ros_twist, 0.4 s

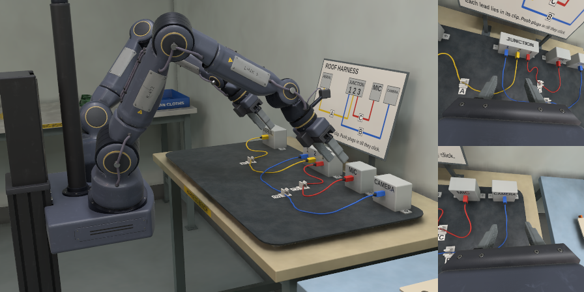R 594 -386 162, 61 -16 -78, 1 -98 21, 60. L 591 33 164, 61 -16 -78, 1 -98 21, 60. Base. Camera -173 -1608 572, 33 91 -25, 94 -35 -3

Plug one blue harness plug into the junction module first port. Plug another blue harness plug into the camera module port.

right_twist: {linear: {x: -0.116, y: 0.000, z: 0.077}, angular: {x: 0.00, y: 0.00, z: 0.00}}
right_gripper: {position: 0.060}
left_twist: {linear: {x: -0.115, y: 0.000, z: 0.078}, angular: {x: 0.00, y: 0.00, z: 0.00}}
left_gripper: {position: 0.060}
cmd_vel: {linear: {x: 0.000, y: 0.000}, angular: {z: 0.000}}
